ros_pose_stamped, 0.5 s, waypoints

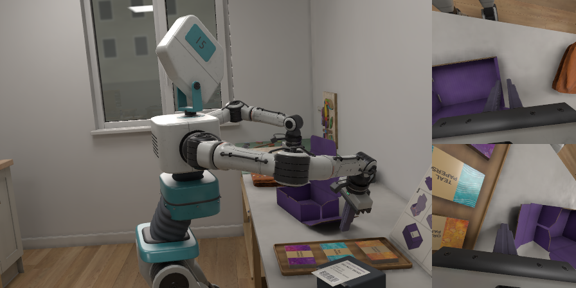R 499 -288 33, 2 42 -91, 3 91 42, 0. L 510 119 87, 0 12 -99, 3 99 12, 17. Base. Camera -211 -1413 559, 25 95 -17, 96 -26 -7
right_pose: {position: {x: 0.4991, y: -0.2881, z: 0.0334}, orientation: {x: 0.015, y: 0.976, z: 0.216, w: 0.005}}
right_gripper: {position: 0.0000}
left_pose: {position: {x: 0.5098, y: 0.1189, z: 0.0867}, orientation: {x: 0.014, y: 0.998, z: 0.060, w: 0.000}}
left_gripper: {position: 0.0175}
base: {forward: 0.0000, left: 0.0000, turn_left: 0.000}

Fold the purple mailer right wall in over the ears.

right_pose: {position: {x: 0.5002, y: -0.2450, z: 0.0598}, orientation: {x: 0.016, y: 0.956, z: 0.294, w: 0.003}}
right_gripper: {position: 0.0397}
left_pose: {position: {x: 0.5108, y: 0.1196, z: 0.0755}, orientation: {x: 0.014, y: 0.998, z: 0.062, w: -0.001}}
left_gripper: {position: 0.0182}
